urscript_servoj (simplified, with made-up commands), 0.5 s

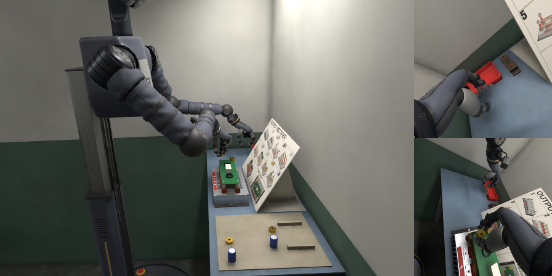R joints 43 2 -85 91 21 -62 39, 389 181 984, 0 0 -100, 62 79 0, 18, tips 15 30 124, 24 62 125, 6 64 125, -10 43 56, -22 42 51. L joints 9 40 -9 77 41 -46 0, 540 448 928, 0 1 -100, -100 -3 0, 29, tips 14 -25 124, 24 -69 125, 6 -69 125, -10 -40 66, -22 -39 60. Torso joints 923. Base. Camera 369 -1039 1475, -3 95 -32, 100 2 -4
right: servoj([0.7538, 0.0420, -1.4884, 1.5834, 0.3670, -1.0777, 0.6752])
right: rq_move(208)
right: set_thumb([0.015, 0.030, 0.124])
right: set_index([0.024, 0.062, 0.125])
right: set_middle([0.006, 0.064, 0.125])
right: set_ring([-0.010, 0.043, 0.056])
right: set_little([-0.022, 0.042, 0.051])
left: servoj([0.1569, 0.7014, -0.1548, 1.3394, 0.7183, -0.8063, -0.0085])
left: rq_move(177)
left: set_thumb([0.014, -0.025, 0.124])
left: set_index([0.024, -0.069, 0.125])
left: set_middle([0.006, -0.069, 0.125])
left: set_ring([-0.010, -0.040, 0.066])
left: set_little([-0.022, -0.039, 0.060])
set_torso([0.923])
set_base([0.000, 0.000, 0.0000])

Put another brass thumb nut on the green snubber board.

right: servoj([0.7308, 0.0366, -1.4932, 1.5288, 0.3650, -1.0232, 0.6639])
right: rq_move(249)
right: set_thumb([0.016, 0.040, 0.122])
right: set_index([0.023, 0.057, 0.124])
right: set_middle([0.006, 0.059, 0.123])
left: servoj([0.1569, 0.7020, -0.1547, 1.3400, 0.7183, -0.8074, -0.0079])
left: set_thumb([0.015, -0.025, 0.124])
left: set_ring([-0.010, -0.041, 0.067])
left: set_little([-0.021, -0.039, 0.060])
set_base([0.000, 0.000, 0.0002])
